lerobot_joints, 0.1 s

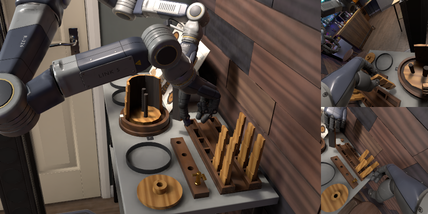R joints 102 57 -85 110 71 -69 -18, 398 -371 274, 0 0 -100, 94 34 0, 26, tips 15 26 124, 24 67 125, 6 67 125, -10 40 66, -21 39 59. L joints 9 58 -67 58 89 -88 -88, 454 -27 201, 0 0 -100, 64 76 0, 4, tips 15 -36 124, 24 -55 126, 6 -56 125, -10 -43 56, -22 -42 51. Torso joints 789. Base. Camera 149 -1027 703, 21 84 -50, 97 -23 3
{"right_j1.pos": 102.5, "right_j2.pos": 56.8, "right_j3.pos": -85.1, "right_j4.pos": 110.1, "right_j5.pos": 70.7, "right_j6.pos": -69.4, "right_j7.pos": -18.2, "right_grip.pos": 27, "right_thumb_x.pos": 14.9, "right_thumb_y.pos": 26.5, "right_thumb_z.pos": 124.2, "right_index_x.pos": 24.1, "right_index_y.pos": 66.7, "right_index_z.pos": 125.2, "right_middle_x.pos": 5.9, "right_middle_y.pos": 67.4, "right_middle_z.pos": 124.9, "right_ring_x.pos": -9.5, "right_ring_y.pos": 39.9, "right_ring_z.pos": 66.1, "right_little_x.pos": -21.1, "right_little_y.pos": 38.8, "right_little_z.pos": 59.5, "left_j1.pos": 8.9, "left_j2.pos": 58.2, "left_j3.pos": -67.3, "left_j4.pos": 58.1, "left_j5.pos": 88.7, "left_j6.pos": -88.2, "left_j7.pos": -88.3, "left_grip.pos": 5, "left_thumb_x.pos": 14.7, "left_thumb_y.pos": -35.8, "left_thumb_z.pos": 124.4, "left_index_x.pos": 24.1, "left_index_y.pos": -54.7, "left_index_z.pos": 125.9, "left_middle_x.pos": 6.1, "left_middle_y.pos": -55.9, "left_middle_z.pos": 125.3, "left_ring_x.pos": -10.2, "left_ring_y.pos": -42.7, "left_ring_z.pos": 55.6, "left_little_x.pos": -22.0, "left_little_y.pos": -41.6, "left_little_z.pos": 50.7, "t1.pos": 789.4, "forward.pos": 0.0, "left.pos": 0.0, "turn_left.pos": 0.0}

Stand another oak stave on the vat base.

{"right_j1.pos": 102.4, "right_j2.pos": 56.9, "right_j3.pos": -85.0, "right_j4.pos": 110.2, "right_j5.pos": 70.8, "right_j6.pos": -69.4, "right_j7.pos": -18.1, "right_grip.pos": 27, "right_thumb_x.pos": 15.0, "right_thumb_y.pos": 26.8, "right_thumb_z.pos": 124.2, "right_index_x.pos": 24.0, "right_index_y.pos": 66.8, "right_index_z.pos": 125.2, "right_middle_x.pos": 5.9, "right_middle_y.pos": 67.5, "right_middle_z.pos": 124.9, "right_ring_x.pos": -9.6, "right_ring_y.pos": 39.8, "right_ring_z.pos": 65.9, "right_little_x.pos": -20.9, "right_little_y.pos": 38.8, "right_little_z.pos": 59.5, "left_j1.pos": 8.1, "left_j2.pos": 59.7, "left_j3.pos": -68.4, "left_j4.pos": 56.0, "left_j5.pos": 90.4, "left_j6.pos": -93.2, "left_j7.pos": -96.4, "left_grip.pos": 0, "left_thumb_x.pos": 16.9, "left_thumb_y.pos": -53.7, "left_thumb_z.pos": 118.4, "left_index_x.pos": 21.6, "left_index_y.pos": -45.3, "left_index_z.pos": 122.6, "left_middle_x.pos": 5.6, "left_middle_y.pos": -48.5, "left_middle_z.pos": 121.8, "left_ring_x.pos": -10.3, "left_ring_y.pos": -43.0, "left_ring_z.pos": 55.4, "left_little_x.pos": -21.4, "left_little_y.pos": -41.2, "left_little_z.pos": 51.1, "t1.pos": 788.7, "forward.pos": -0.2, "left.pos": 0.0, "turn_left.pos": 0.0}
